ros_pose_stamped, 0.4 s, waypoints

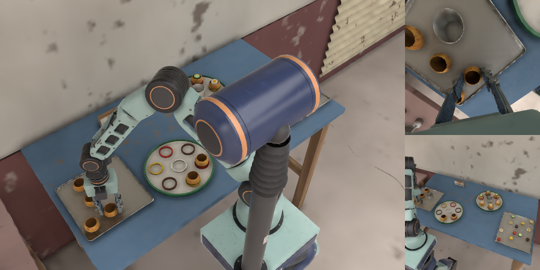R 423 305 37, 0 0 -100, -50 -87 0, 48. Base. Camera -346 497 1217, 52 -41 -75, -63 -78 -1
pose: {position: {x: 0.4234, y: 0.3054, z: 0.0366}, orientation: {x: 0.966, y: -0.257, z: -0.001, w: 0.000}}
gripper: {position: 0.0479}
base: {forward: 0.0000, left: 0.0000, turn_left: 0.000}

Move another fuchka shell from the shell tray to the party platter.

pose: {position: {x: 0.4236, y: 0.3040, z: 0.0546}, orientation: {x: 0.967, y: -0.256, z: 0.000, w: -0.002}}
gripper: {position: 0.0471}
base: {forward: -0.0005, left: -0.0004, turn_left: 0.000}
